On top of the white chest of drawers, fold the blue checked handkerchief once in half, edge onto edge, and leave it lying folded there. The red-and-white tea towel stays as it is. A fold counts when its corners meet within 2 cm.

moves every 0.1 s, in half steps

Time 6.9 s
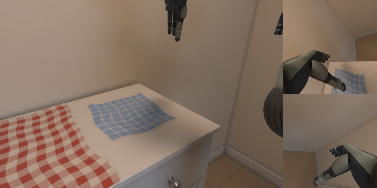C525 R624525428500600501516499599081t513490603i518589604m503590605r489590602e654481342 L526521397500600500486500401081t513510603i518411604m503411605r489410602e572468339

R502498496 L502498496
Lm500501500
Li498500500m500516499r500509501
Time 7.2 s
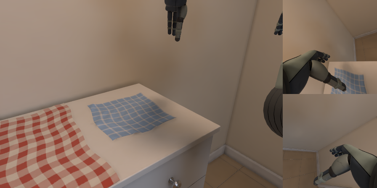C525 R624525428500600501516499599081t513490603i518589604m503590605r489590602e653481342 L526521397500600499486499401081t513510603i518411604m503411605r489410602e572468339

Li497500500m500537488r500536496
Li496500500m501547468r502554473
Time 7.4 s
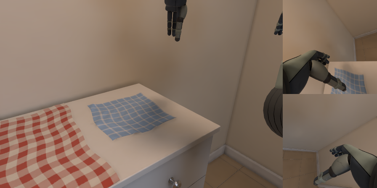C525 R624525428500600501516499599081t513490603i518589604m503590605r489590602e653481342 L526521397500600499486499401074t513510603i516411604m503437600r489433602e572468339

Li497500500m502536463r502545457
Lm502517472r502522461
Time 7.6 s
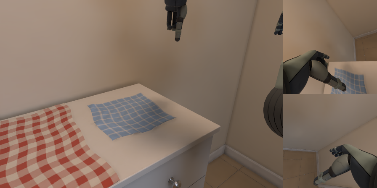C525 R624525428500600501516499599081t513490603i518589604m503590605r489590602e653481342 L526521397500600499486499401062t513510603i514411604m505461573r491466571e572468339

Li499500500
Lm500502494
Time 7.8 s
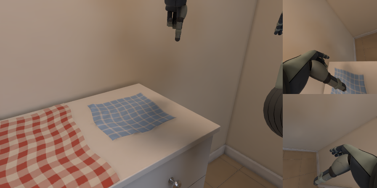C525 R624525428500600501516499599081t513490603i518589604m503590605r489590602e653481342 L526521397500600499486499401061t513511603i513411604m505463566r491467559e572468339

Li500501500m500500496r500499496
L496502494t500497501i500504501
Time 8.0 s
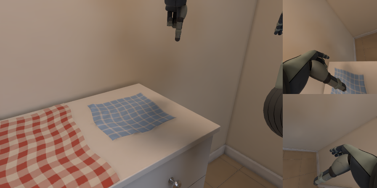C525 R624525428500600501516499599081t513490603i518589604m503590605r489590602e653481342 L526521397500600499485499401060t513511603i513412604m505464563r491466557e572468339

L487506490t500493501i500507501e483494489
L472514484500502500500t500490501i500509501e470494488
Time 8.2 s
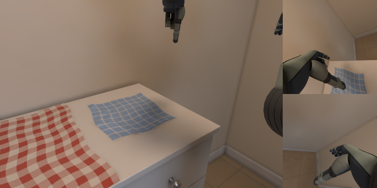C525 R624525428500600501516499599081t513490603i518589604m503590605r489590602e653481342 L524523396500600499485500401053t513506604i513417605m505463563r491466556e570468338

L458522476t500489500i500510500e462498498
L443534470502504501500t500489500i500510500
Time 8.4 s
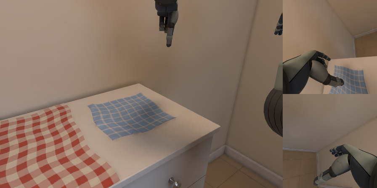C525 R624525428500600501516499599081t513490603i518589604m503590605r489590602e653481342 L518526394500600500484500401043t513499604i513424605m505463563r491466556e566467337

L433544468502504501500t500489500i500511500
L429552467500504500500t500489500i500511500
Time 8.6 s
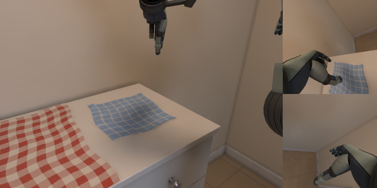C525 R624525428500600501516499599081t513490603i518589604m503590605r489590602e653481342 L511531390500600500482500402034t513493605i513430605m505463563r491466556e560468338

L432556466499504502500t500488500i500511500
R503500497 L436558467499506502500t500490500
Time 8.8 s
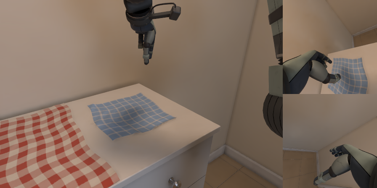C525 R624525428500600501516499599081t513490603i518589604m503590605r489590602e653481342 L503538387500600500481500402023t513486605i513437605m505463563r491466556e553469339

L441562470t500492500
L445564471502504501500t500499500i500504500
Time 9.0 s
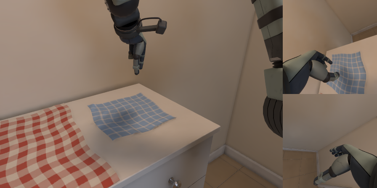C525 R624525428500600501516499599081t513490603i518589604m503590605r489590602e654481342 L497545384500600500479500402018t513482605i513439605m505463563r491466556e545471340

L449566473502504501500t500501500i500501500
L451568476500504500500t501490498i501511498m500500499r500500498
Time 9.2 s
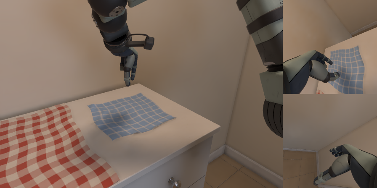C525 R624525428500600501516499599081t513490603i518589604m503590605r489590602e654481342 L491552381500600500477500403018t513482605i513440605m505463563r491466556e538474341

L457572478499504502500t500499500i499501500m500501500r500500499
L463574480t500493499i500506499
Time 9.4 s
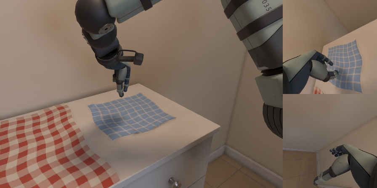C525 R624525428500600501516499599081t513490603i518589604m503590605r489590602e654481342 L488558380500600500476500403010t513477604i514445604m505463562r491466555e531478342

L469572481500502500500t499503501i499496501
L474564485
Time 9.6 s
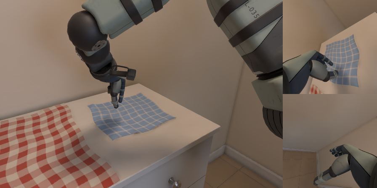C525 R624525428500600501516499599081t513490603i518589604m503590605r489590602e654481342 L483568378501600500475500403011t513478604i513444605m505464563r491466555e526482343

L481556488m500499500
L487542490
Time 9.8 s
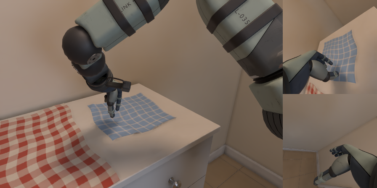C525 R624525428500600501516499599081t513490603i518589604m503590605r489590602e654481342 L481574377501600500475500403014t512480605i513442605m505464563r491466555e521486343

L492530493
L498516495
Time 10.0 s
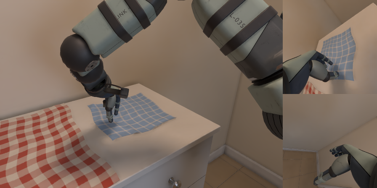C525 R624525428500600501516499599081t513490603i518589604m503590605r489590602e654481342 L480577376501600500475500403015t512480605i513442605m505463563r491466555e519488343

L502506496
hold
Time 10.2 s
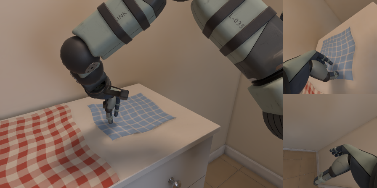C525 R624525428500600501516499599081t513490603i518589604m503590605r489590602e654481342 L480578376500600500475500403015t512480605i513442605m505463563r491466555e518488344

hold
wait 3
L503496497
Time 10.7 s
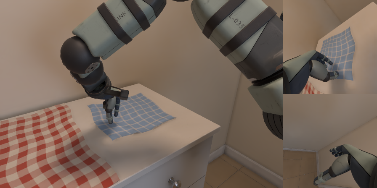C525 R624525428500600501516499599081t513490603i518589604m503590605r489590602e654481342 L480578376500600500475500403015t512480605i513442605m505463563r491466555e518488344

hold
L502496496
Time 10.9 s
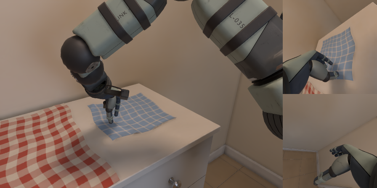C525 R624525428500600501516499599081t513490603i518589604m503590605r489590602e654481342 L480577376500600500475500403015t512480605i513442605m505463563r491466555e519488344

hold
hold
L505510493
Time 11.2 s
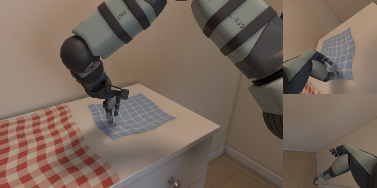C525 R624525428500600501516499599081t513490603i518589604m503590605r489590602e654481342 L480577376500600500475500403015t512480605i513442605m505463563r491466555e519488343

L506524490
L505530489
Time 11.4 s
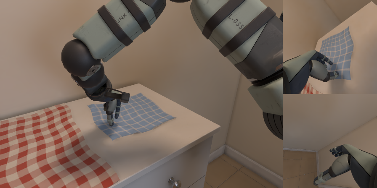C525 R624525428500600501516499599081t513490603i518589604m503590605r489590602e654481342 L481580375501600500475500403015t512480605i513442605m505463563r491466555e518489344

L504530491
L505530489
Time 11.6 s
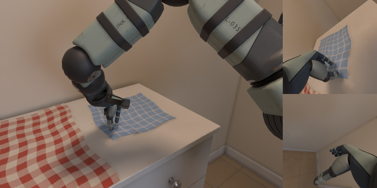C525 R624525428500600501516499599081t513490603i518589604m503590605r489590602e654481342 L481583374501600500475500403015t512480605i513442605m505463563r491466555e516491344

L505528489
L504522491499502502500
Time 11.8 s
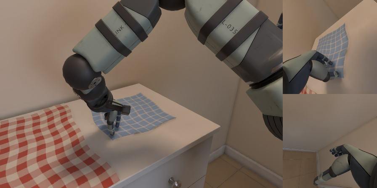C525 R624525428500600501516499599081t513490603i518589604m503590605r489590602e654481342 L481587374501600500475500403015t512480605i513442605m505463563r491466555e515492345

L503516493
hold
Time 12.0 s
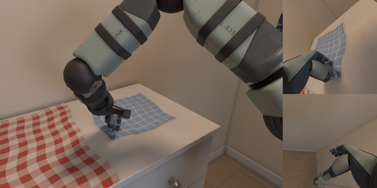C525 R624525428500600501516499599081t513490603i518589604m503590605r489590602e654481342 L482588373500600500474500403015t512480605i513442605m505463563r491466555e515493345

L502506496
Lt501501500
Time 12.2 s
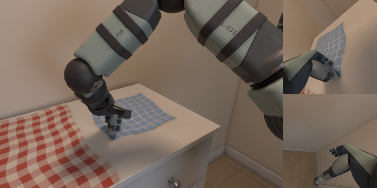C525 R624525428500600501516499599081t513490603i518589604m503590605r489590602e654481342 L482588373500600500474500403014t512479604i513442605m505463563r491466555e515493345

hold
Lt501498500i500502500
L502504496t501496499i500503499
Lt502491498i501508498m500500498r500500499
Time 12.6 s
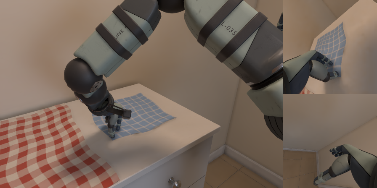C525 R624525428500600501516499599081t513490603i518589604m503590605r489590602e654481342 L482588373500600500474500403014t512479604i513442605m505463563r491466555e515493345

L501502498t502488497i502511497m500500497r500500498
hold
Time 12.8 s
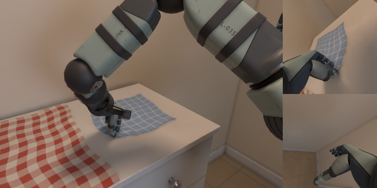C525 R624525428500600501516499599081t513490603i518589604m503590605r489590602e654481342 L482588373500600500474500403001t513471602i514450603m505463560r491466554e515493345

L501500498m500500497r500500498
Lt500497500i500503500m500500497r500500498
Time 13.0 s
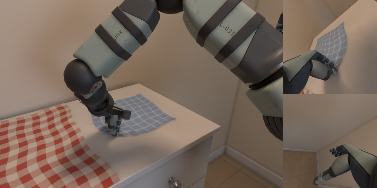C525 R624525428500600501516499599081t513490603i518589604m503590605r489590602e654481342 L481589373500600500474500403000t514467601i515453602m506463559r491466553e515493345

Lt500498500r500500498
Lt500498500i500502500m500500497r500500498
Lt500497499i500503499r500500498
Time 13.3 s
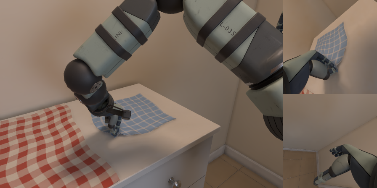C525 R624525428500600501516499599081t513490603i518589604m503590605r489590602e654481342 L482589373500600500474500403000t514466602i514454603m506463556r491466551e515493345

Li500503499m500500498r500500498
Lt500497500m500500498r500499498
Lm500500498r500499498
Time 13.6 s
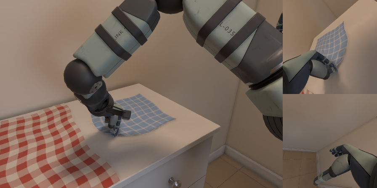C525 R624525428500600501516499599081t513490603i518589604m503590605r489590602e654481342 L481589373500600500474500403000t514465601i514456602m506463555r491466549e515493345

Lt500497500i500502500r500499498
Lm500499498
Lt500497499i500504499m500499499r500499499
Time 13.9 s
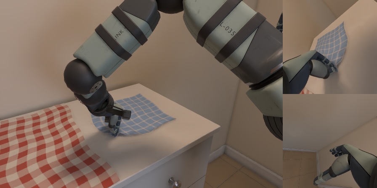C525 R624525428500600501516499599081t513490603i518589604m503590605r489590602e654481342 L482588373500600500474500403000t513465602i514455603m506462553r491465547e515493345

Lt500496499i501505499
hold
L503492499t500496499
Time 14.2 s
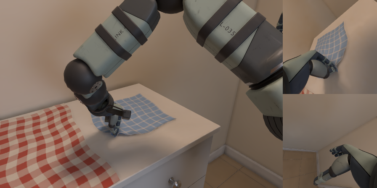C525 R624525428500600501516499599081t513490603i518589604m503590605r489590602e654481342 L482588373500600500474500403000t513465602i514456603m506462553r491464547e515493345

L504484502t501495498i501505498
L505476509t501494498
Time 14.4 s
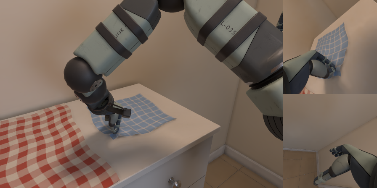C525 R624525428500600501516499599081t513490603i518589604m503590605r489590602e654481342 L482587373500600500474500403000t513464602i514456604m506462553r491464547e515492345

L508474516
L512472529502502501500t500505502i499496502m500501510r500502508
